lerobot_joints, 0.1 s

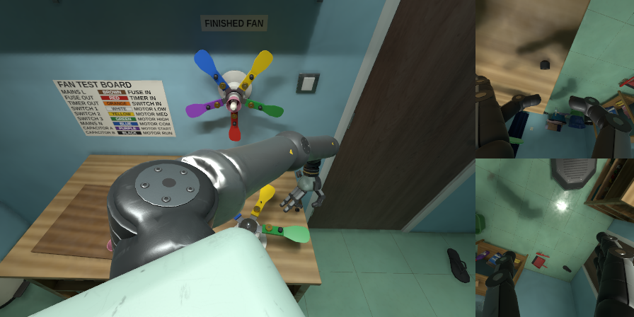R joints -37 144 47 102 -76 38 54, 523 -270 459, 0 0 -100, 0 100 0, 126, tips 0 -75 145, 23 74 147, 0 74 147, -23 74 147. L joints 73 27 -132 22 -61 60 -100, 568 398 55, -20 -39 -90, 95 -30 -8, 40, tips 0 30 129, 23 -100 131, 0 -28 130, -23 -103 129. Torso joints 875. Base. Head 64 42. Camera 94 75 788, 32 66 -67, 90 -44 0
{"right_j1.pos": -37.1, "right_j2.pos": 143.6, "right_j3.pos": 47.0, "right_j4.pos": 101.8, "right_j5.pos": -75.6, "right_j6.pos": 37.8, "right_j7.pos": 54.3, "right_grip.pos": 100, "right_thumb_x.pos": 0.0, "right_thumb_y.pos": -75.3, "right_thumb_z.pos": 145.1, "right_index_x.pos": 23.0, "right_index_y.pos": 73.6, "right_index_z.pos": 146.7, "right_middle_x.pos": 0.0, "right_middle_y.pos": 73.6, "right_middle_z.pos": 146.7, "right_ring_x.pos": -23.0, "right_ring_y.pos": 73.6, "right_ring_z.pos": 146.7, "left_j1.pos": 73.0, "left_j2.pos": 26.7, "left_j3.pos": -131.5, "left_j4.pos": 22.0, "left_j5.pos": -61.3, "left_j6.pos": 60.2, "left_j7.pos": -100.2, "left_grip.pos": 32, "left_thumb_x.pos": 0.0, "left_thumb_y.pos": 29.8, "left_thumb_z.pos": 128.8, "left_index_x.pos": 23.0, "left_index_y.pos": -100.5, "left_index_z.pos": 131.1, "left_middle_x.pos": 0.0, "left_middle_y.pos": -27.7, "left_middle_z.pos": 130.1, "left_ring_x.pos": -23.0, "left_ring_y.pos": -102.7, "left_ring_z.pos": 129.2, "t1.pos": 874.9, "forward.pos": 0.0, "left.pos": 0.0, "turn_left.pos": 0.0, "pan.pos": 63.8, "tilt.pos": 42.3}

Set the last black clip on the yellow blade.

{"right_j1.pos": -37.1, "right_j2.pos": 143.6, "right_j3.pos": 47.1, "right_j4.pos": 101.9, "right_j5.pos": -75.6, "right_j6.pos": 37.8, "right_j7.pos": 54.4, "right_grip.pos": 100, "right_thumb_x.pos": 0.0, "right_thumb_y.pos": -75.3, "right_thumb_z.pos": 145.1, "right_index_x.pos": 23.0, "right_index_y.pos": 73.6, "right_index_z.pos": 146.8, "right_middle_x.pos": 0.0, "right_middle_y.pos": 73.6, "right_middle_z.pos": 146.8, "right_ring_x.pos": -23.0, "right_ring_y.pos": 73.6, "right_ring_z.pos": 146.8, "left_j1.pos": 69.3, "left_j2.pos": 27.2, "left_j3.pos": -138.1, "left_j4.pos": 17.7, "left_j5.pos": -49.2, "left_j6.pos": 70.1, "left_j7.pos": -90.3, "left_grip.pos": 31, "left_thumb_x.pos": 0.0, "left_thumb_y.pos": 30.2, "left_thumb_z.pos": 129.0, "left_index_x.pos": 23.0, "left_index_y.pos": -103.5, "left_index_z.pos": 128.1, "left_middle_x.pos": 0.0, "left_middle_y.pos": -28.1, "left_middle_z.pos": 130.0, "left_ring_x.pos": -23.0, "left_ring_y.pos": -102.6, "left_ring_z.pos": 129.3, "t1.pos": 875.1, "forward.pos": 0.0, "left.pos": 0.0, "turn_left.pos": 0.0, "pan.pos": 63.8, "tilt.pos": 42.3}
